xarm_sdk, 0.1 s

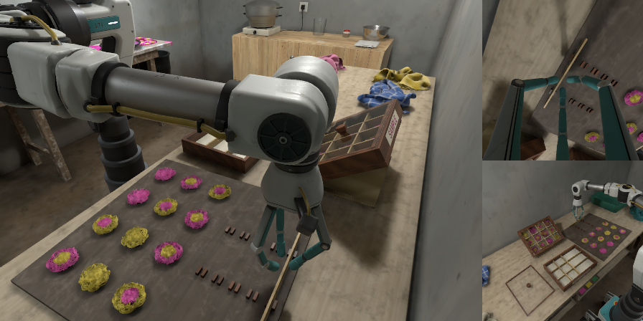R 758 -185 60, 0 0 -100, -99 -14 0, 20, tips 0 -16 200, 14 9 200, -15 8 200. Base. Camera 879 -474 472, -48 68 -56, 82 57 -1
arm.set_servo_cartesian([758.2, -185.4, 60.3, -180.0, -0.2, -81.7])
arm.set_gripper_position(98)
arm.move_thumb(0.0, -16.2, 199.5)
arm.move_index(13.9, 8.6, 199.7)
arm.move_middle(-14.5, 8.4, 199.8)
base.move(0.0, 0.0, 0.0)

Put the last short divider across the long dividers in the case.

arm.set_servo_cartesian([757.6, -185.5, 38.8, -180.0, -0.2, -81.7])
arm.move_thumb(0.0, -16.1, 199.6)
arm.move_index(14.4, 9.2, 199.6)
arm.move_middle(-14.8, 9.0, 199.8)
